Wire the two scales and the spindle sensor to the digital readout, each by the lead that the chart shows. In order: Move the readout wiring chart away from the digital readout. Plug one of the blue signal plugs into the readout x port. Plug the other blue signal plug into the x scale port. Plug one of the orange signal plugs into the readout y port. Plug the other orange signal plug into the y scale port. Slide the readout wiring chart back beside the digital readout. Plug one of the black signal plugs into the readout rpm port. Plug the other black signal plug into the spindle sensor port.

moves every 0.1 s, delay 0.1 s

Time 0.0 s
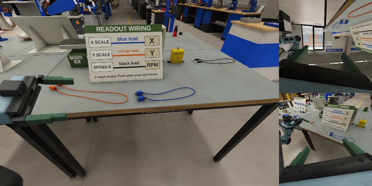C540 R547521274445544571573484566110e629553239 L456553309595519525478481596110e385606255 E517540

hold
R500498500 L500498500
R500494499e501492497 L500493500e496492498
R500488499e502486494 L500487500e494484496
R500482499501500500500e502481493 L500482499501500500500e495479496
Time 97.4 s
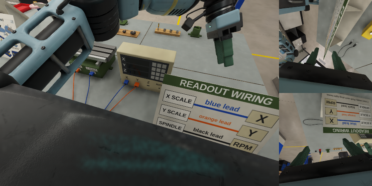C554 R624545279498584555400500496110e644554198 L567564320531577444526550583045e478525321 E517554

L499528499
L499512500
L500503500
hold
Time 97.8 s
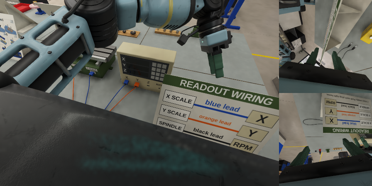C554 R624545279498584555400500496110e644554198 L567571320532577444526549583045e477529323 E517554

hold
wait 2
L500499500
hold
L499499500
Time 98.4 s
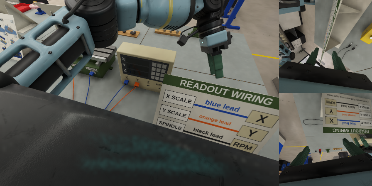C554 R624545279498584555400500496110e644554198 L567571320531577444526549583045e477529323 E517554

hold
hold
hold
L506507493
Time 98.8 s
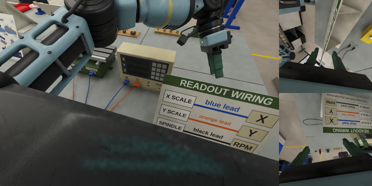C554 R624545279498584555400500496110e644554198 L567571319531577444526549583045e477529323 E517554

L512514487501500500497
L516520482
L516522482500499499496
L512524483
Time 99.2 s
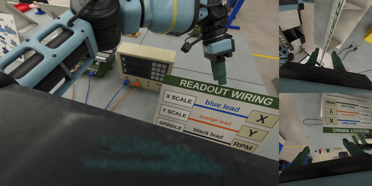C554 R624545279498584555400500496110e644554198 L572577314532577445526549583037e481532321 E517554

L508522485500500500487
L504516489
L502510493
hold
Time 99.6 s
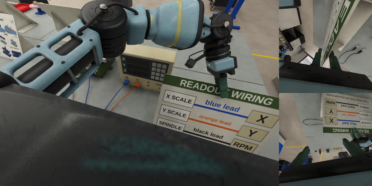C554 R624545279498584555400500496110e644554198 L575586308532577445526549583024e482536321 E517554

hold
L500500500500500500475
hold
hold
